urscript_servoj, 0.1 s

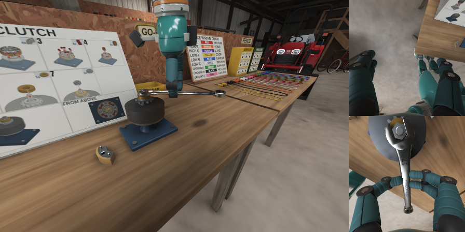R joints 84 81 -70 130 89 -88 118, 366 -268 117, 5 -11 -99, 64 -76 12, 11, tips 0 -16 130, 12 12 131, -12 12 131. L joints 131 80 -88 77 -64 115 -62, 445 356 426, 0 0 -100, 0 -100 0, 126, tips 0 75 145, 12 -74 147, -12 -74 147. Torso joints 474. Base. Head -46 30. Camera 171 -65 212, 60 -62 -50, -72 -70 0
servoj([1.4622, 1.4102, -1.2286, 2.2649, 1.5484, -1.5280, 2.0664]) # right
rq_move(233) # right
set_thumb([0.000, -0.016, 0.130]) # right
set_index([0.012, 0.012, 0.131]) # right
set_middle([-0.012, 0.012, 0.131]) # right
servoj([2.2838, 1.3883, -1.5323, 1.3362, -1.1214, 2.0022, -1.0755]) # left
rq_move(0) # left
set_thumb([0.000, 0.075, 0.145]) # left
set_index([0.012, -0.074, 0.147]) # left
set_middle([-0.012, -0.074, 0.147]) # left
set_torso([0.474])
set_base([0.000, 0.000, 0.0000])
set_head([-0.8007, 0.5187])

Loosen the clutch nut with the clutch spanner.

servoj([1.4511, 1.4291, -1.2207, 2.2416, 1.5385, -1.5086, 1.8678]) # right
rq_move(255) # right
set_thumb([0.000, -0.004, 0.122]) # right
set_index([0.012, 0.002, 0.125]) # right
set_middle([-0.012, 0.002, 0.125]) # right
servoj([2.2828, 1.3879, -1.5326, 1.3346, -1.1219, 2.0019, -1.0769]) # left
